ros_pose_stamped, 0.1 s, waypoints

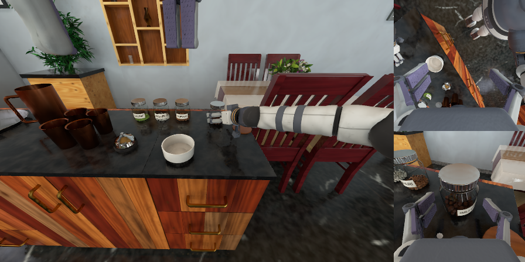R 691 -96 48, 85 32 -42, 36 -93 0, 100. L 276 57 334, 0 0 -100, -88 47 0, 120. Camera 125 2 340, 83 2 -56, 2 -100 0
right_pose: {position: {x: 0.6914, y: -0.0962, z: 0.0479}, orientation: {x: -0.830, y: -0.153, z: -0.527, w: 0.098}}
right_gripper: {position: 0.1000}
left_pose: {position: {x: 0.2755, y: 0.0572, z: 0.3341}, orientation: {x: -0.514, y: 0.857, z: 0.000, w: 0.000}}
left_gripper: {position: 0.1200}

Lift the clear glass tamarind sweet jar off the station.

right_pose: {position: {x: 0.7193, y: -0.0856, z: 0.0372}, orientation: {x: -0.833, y: -0.152, z: -0.523, w: 0.097}}
left_pose: {position: {x: 0.2755, y: 0.0571, z: 0.3342}, orientation: {x: -0.515, y: 0.857, z: 0.000, w: 0.000}}
